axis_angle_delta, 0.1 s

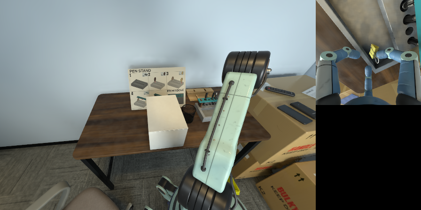R -54 -587 799, 6 -8 -99, -35 -93 5, 42, tips 0 -29 132, 25 14 133, -25 14 132. Base. Head -58 42. Camera 32 139 1384, 40 -63 -67, -85 -53 0

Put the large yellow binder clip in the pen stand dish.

position: 0.0 0.0 0.0; gripper: 4.3; thumb: 0.0 0.0 0.0; index: 0.3 0.1 0.1; middle: 0.0 0.0 0.0
base: 0.0 0.0 0.0
